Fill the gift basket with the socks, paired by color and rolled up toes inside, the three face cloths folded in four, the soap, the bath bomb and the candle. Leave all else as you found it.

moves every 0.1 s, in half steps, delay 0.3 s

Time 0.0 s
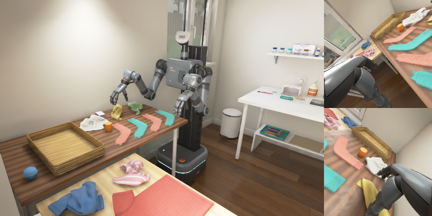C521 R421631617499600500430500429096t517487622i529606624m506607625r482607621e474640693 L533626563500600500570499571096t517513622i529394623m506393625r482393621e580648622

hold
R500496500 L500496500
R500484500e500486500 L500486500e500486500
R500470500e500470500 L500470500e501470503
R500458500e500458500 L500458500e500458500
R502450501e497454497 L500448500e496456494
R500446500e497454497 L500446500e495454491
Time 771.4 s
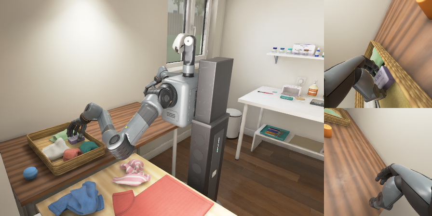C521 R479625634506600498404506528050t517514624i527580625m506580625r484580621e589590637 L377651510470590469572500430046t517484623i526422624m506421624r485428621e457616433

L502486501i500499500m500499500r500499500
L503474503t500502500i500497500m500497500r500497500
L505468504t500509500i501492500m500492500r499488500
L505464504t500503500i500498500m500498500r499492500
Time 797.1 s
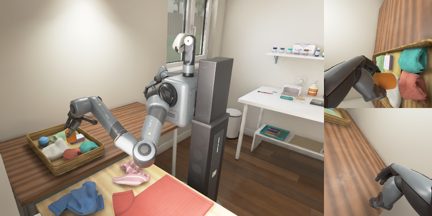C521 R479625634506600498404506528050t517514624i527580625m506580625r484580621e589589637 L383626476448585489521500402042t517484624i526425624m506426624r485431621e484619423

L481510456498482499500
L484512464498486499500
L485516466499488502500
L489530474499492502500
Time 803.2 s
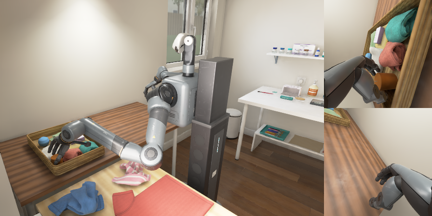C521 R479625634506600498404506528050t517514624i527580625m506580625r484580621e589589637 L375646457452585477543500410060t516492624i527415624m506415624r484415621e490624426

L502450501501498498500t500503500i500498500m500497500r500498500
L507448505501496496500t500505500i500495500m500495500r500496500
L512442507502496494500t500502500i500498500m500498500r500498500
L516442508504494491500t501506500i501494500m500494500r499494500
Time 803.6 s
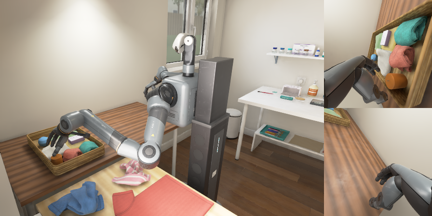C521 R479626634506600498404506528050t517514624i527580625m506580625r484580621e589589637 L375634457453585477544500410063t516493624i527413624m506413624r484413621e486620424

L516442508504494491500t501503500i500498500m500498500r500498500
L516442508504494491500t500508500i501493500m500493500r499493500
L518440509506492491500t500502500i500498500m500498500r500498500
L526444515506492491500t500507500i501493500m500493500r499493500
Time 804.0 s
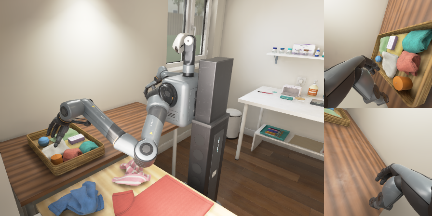C521 R479625634506600498404506528050t517514624i527580625m506580625r484580621e589589637 L378622459458588477547500412074t517499624i528408624m506408624r483407621e483616422

L534448518506492490500t500502500i500497500m500497500r500497499
L538450519506492490500t500507499i501494500m500492500r499492499
L538450519506490490500t500502499i500498500m500497500r500497500
L539450520506490490500t500507498i501495499m500492500r499493500
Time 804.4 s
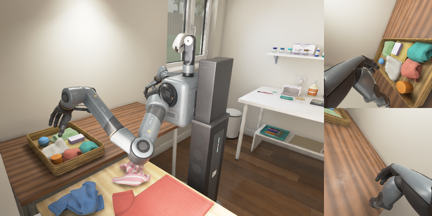C521 R479626634506600498404506528050t517514624i527580625m506580625r484580621e589589637 L383611461465591478552500414086t517505624i528402625m506403624r483402622e479613421

L536454518506492490500i500495499
L522472511505496493500
L507490503501498496500m500499500
hold
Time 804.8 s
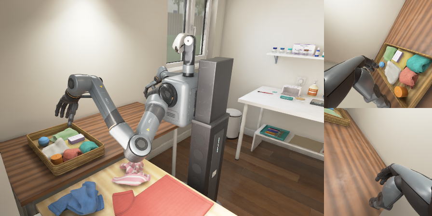C521 R479626634506600498404506528050t517514624i527580625m506580625r484580621e589589637 L391600465473594481558500418096t517510623i529397624m506395625r482395621e476610420

hold
hold
hold
hold
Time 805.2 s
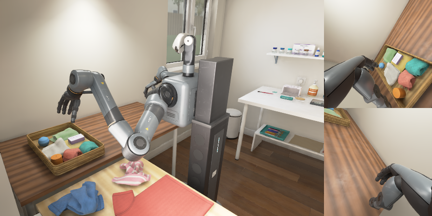C521 R479625634506600498404506528050t517514624i527580625m506580625r484580621e589589637 L393598466476595482559499419096t516512622i529394623m506393624r482394621e475609420

hold
hold
hold
hold
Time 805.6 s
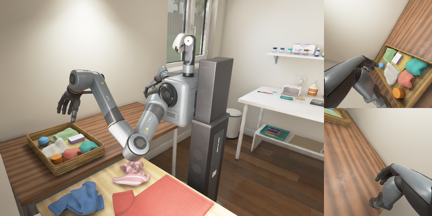C521 R479625634506600498404506528050t517514624i527580625m506580625r484580621e589589637 L393598466476595481559499419096t516513622i529394623m506393624r482394621e475609420

hold
hold
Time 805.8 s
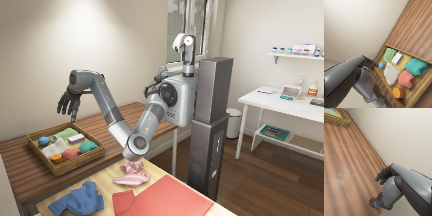C521 R479625634506600498404506528050t517514624i527580625m506580625r484580621e589589637 L393598466476595481559499419096t516513622i529394623m506393624r482394621e475609420

hold
hold
hold
hold
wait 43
done
